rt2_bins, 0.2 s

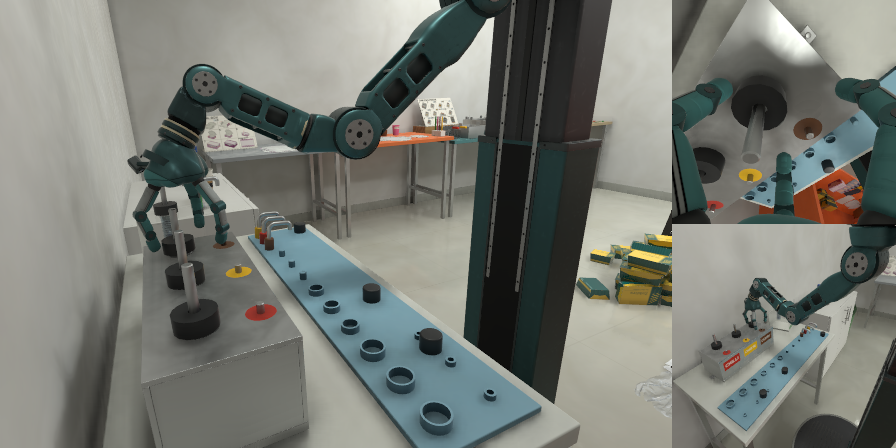R 624 -71 161, -6 -1 -100, -98 -20 6, 106, tips 0 -61 152, 53 31 152, -53 30 152. Base. Camera 661 612 376, -40 -86 -31, -90 43 -4

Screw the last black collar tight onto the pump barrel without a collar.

0 120 135 128 128 128 133 72 128 128 128 128 128 128 128 128 128 128 128 128
